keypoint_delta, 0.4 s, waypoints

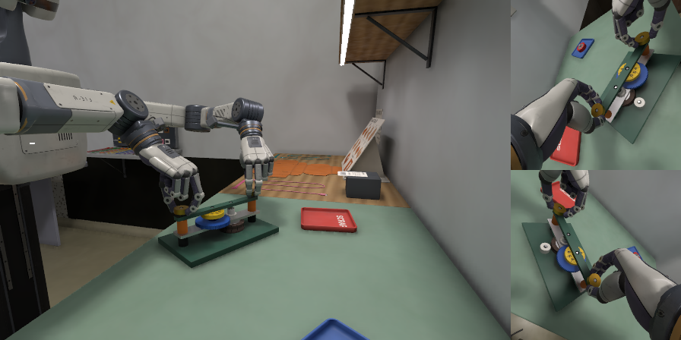R -158 199 576, 0 100 0, 98 0 -20, 22, tips 16 29 124, 23 65 125, 6 67 125, -9 40 60, -21 40 54. L -12 199 709, 0 100 1, -23 -1 97, 22, tips 16 -28 124, 24 -65 125, 6 -67 125, -10 -40 60, -21 -39 55. Base. Camera 1121, 0 20 98, 100 0 0

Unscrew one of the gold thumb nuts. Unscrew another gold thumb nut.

R498500498518500480483500524t500516495i499491497m500490497r500500497l500500498 L501500499487500473512500524t501483495i499506498m500509497r500499497l500499498
